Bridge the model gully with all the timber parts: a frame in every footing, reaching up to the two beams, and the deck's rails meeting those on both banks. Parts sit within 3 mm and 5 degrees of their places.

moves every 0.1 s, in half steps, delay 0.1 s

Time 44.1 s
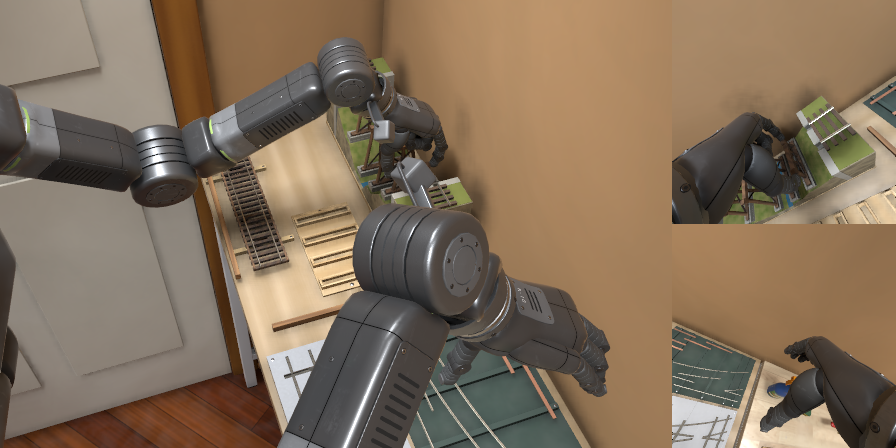C549 R537650339500600500599500516096t515488623i521606624m504606625r487607622l472604602e477629270 L526710462500600500405500468039t515490624i515415625m506455563r490457556l478458551e433695447

L472446490t500515500i500488500m500502507r500502507l500501504
L460472486i500491500m500500506r500501504
L460496488m500499505r500500503l500500502
L467506491r500500502
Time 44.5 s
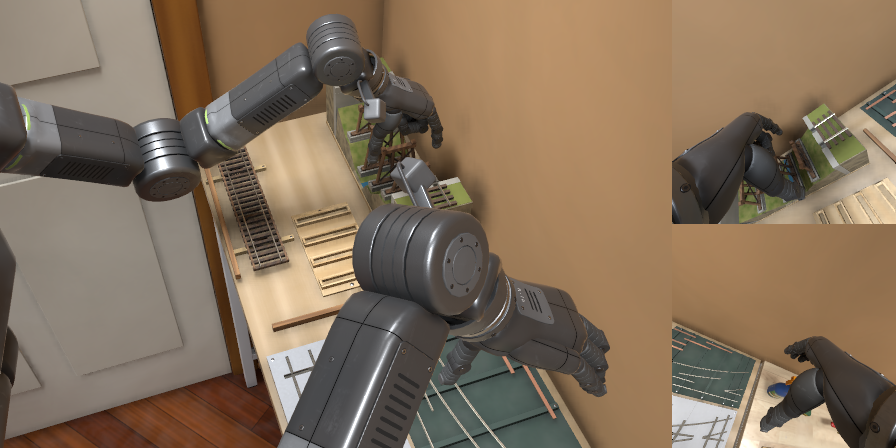C549 R537650339500600500599500516096t515488623i521606624m504606625r487607622l472604602e477629270 L522701461500600500405500468062t514506624i515400625m506457571r490459562l478460556e433694448

L481506493l500500502
Lr500500502l500500502
Lr500500502
Lr500501501
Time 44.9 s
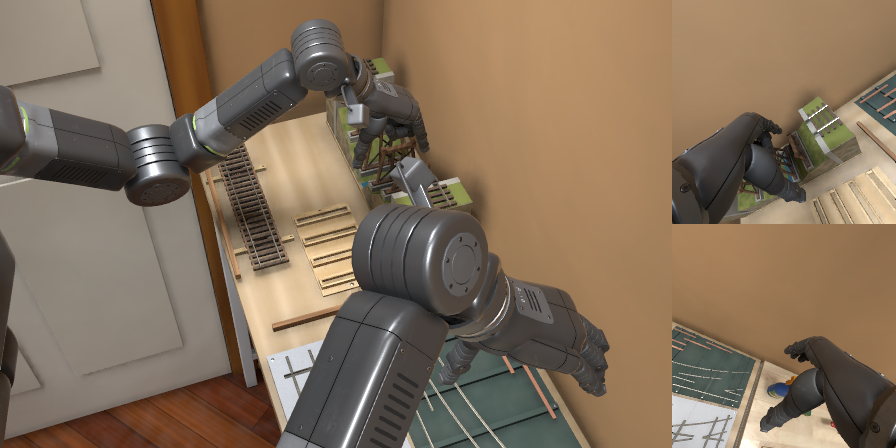C549 R537650339500600500599500516096t515488623i521606624m504606625r487607622l472604602e477629270 L518702460500600500405500468064t514507624i515399625m506456574r490459565l478460558e430697448

Lr500501501
Li501500500m500500501
Lt501501500i503499500m499499512
Lt501503499i506496499m498487533l501501501
Lt500505499i507494499m499456547
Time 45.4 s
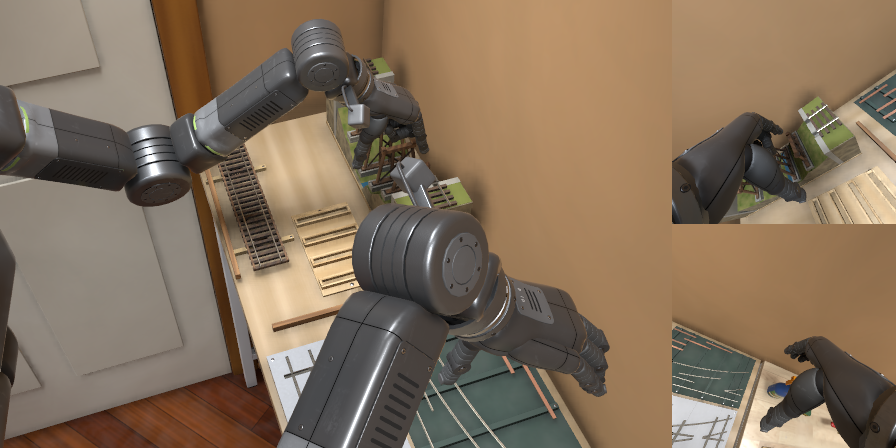C549 R537650339500600500599500516096t515488623i521606624m504606625r487607622l472604602e477629270 L518702460500600500405500468064t515507624i517400626m506457583r490460566l478460559e430697448

Li506494499m501443536
Lm502455515
Lm502476501
hold
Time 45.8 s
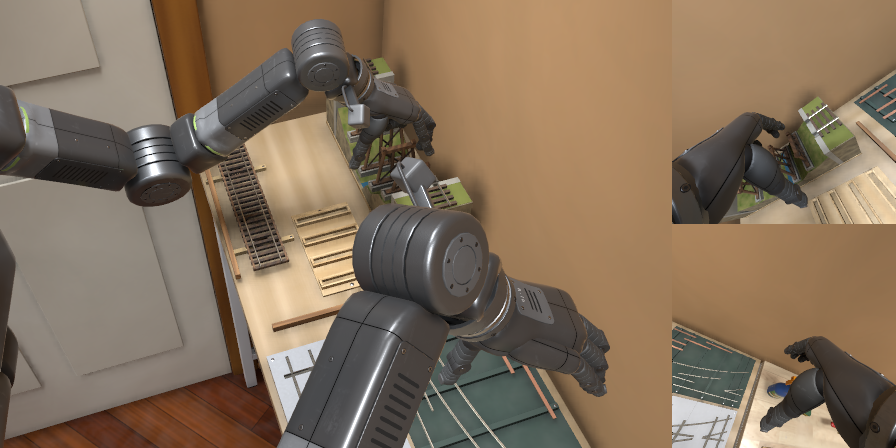C549 R537650339500600500599500516096t515488623i521606624m504606625r487607622l472604602e477629270 L518702459500600500405500468096t515512623i524396625m506399626r490460566l479461560e430697448

hold
L496496499t500497501i500501500m500500499
L495488490500508500500t500490502i500506501m500506500
L493480478500516500500t500485501i500511500m500511500
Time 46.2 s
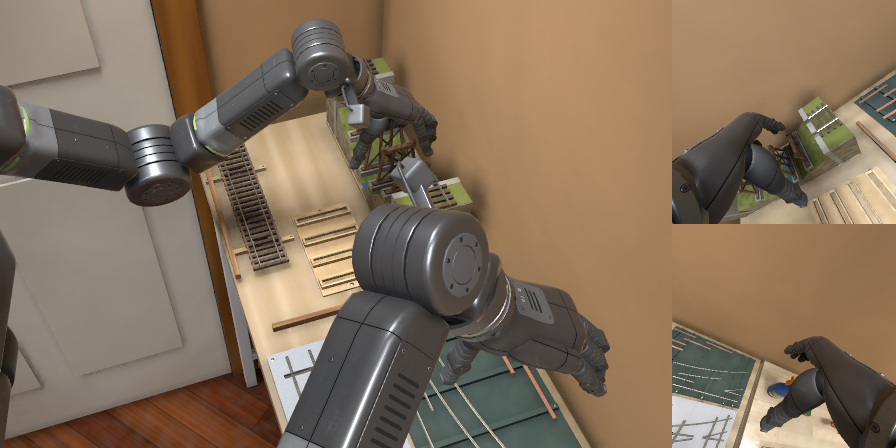C549 R537650339500600500599500516096t515488623i521606624m504606625r487607622l472604602e477629270 L518701459500600500405500469096t515510624i523399626m507395625r490460566l479461560e430697448

L490478463500526500500t500488500m500513500
L485484452500532500500t500491499i500504498m500512500
L483490445500536500500t500490500i500506499m500512500
L482494447500538500500t500487500i500511500m500512500
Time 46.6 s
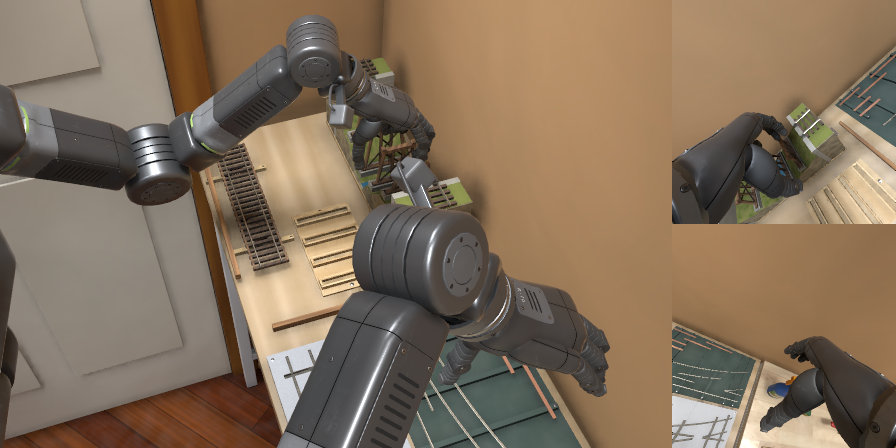C549 R537650339500600500599500516096t515488623i521606624m504606625r487607622l472604602e477629270 L516698452500600500401500486070t515494624i523409625m506410625r490460566l479461560e430696449

L483498450498538499500t500487500i500512500m500512500
L485500452498538499500t500490500i500512500m500512500
L486504455498538499500t500491500i500512500m500512500
L485506457500538500500t500491500i500512500m500512500
